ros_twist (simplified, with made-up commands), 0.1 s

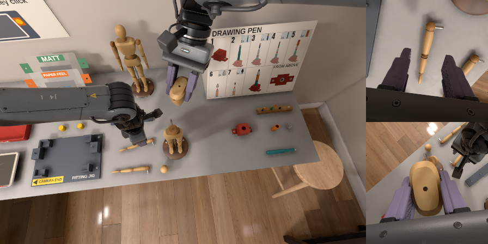R 443 -22 1151, -44 25 -86, 49 87 0, 38. L 426 135 867, -1 4 -100, -97 -24 0, 47. Base. Camera 216 -6 1530, 36 -4 -93, -11 -99 0

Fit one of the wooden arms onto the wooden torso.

right_twist: {linear: {x: -0.070, y: 0.038, z: 0.000}, angular: {x: 0.00, y: 0.00, z: 0.00}}
right_gripper: {position: 0.001}
left_twist: {linear: {x: -0.008, y: 0.021, z: -0.040}, angular: {x: 0.00, y: 0.00, z: 0.00}}
left_gripper: {position: 0.036}
cmd_vel: {linear: {x: 0.000, y: 0.000}, angular: {z: 0.00}}
